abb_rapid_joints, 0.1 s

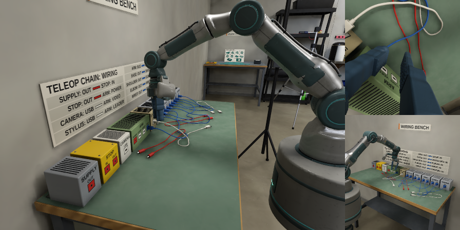R joints -7 43 76 7 68 -49, 651 103 922, -13 11 -99, -78 60 16, 27. Torso joints 117. Base. Camera 186 812 1239, 46 -82 -34, -87 -49 0
MoveAbsJ [-6.8,42.8,75.7,7.4,67.9,-49.1], vmax, fine, tool0;
g_MoveTo 27.0;
Set_torso [116.9];
Set_base [0.0,0.0,0.0];

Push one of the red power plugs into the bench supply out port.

MoveAbsJ [-13.4,40.3,80.1,5.2,65.8,-55.6], vmax, fine, tool0;
g_MoveTo 31.0;
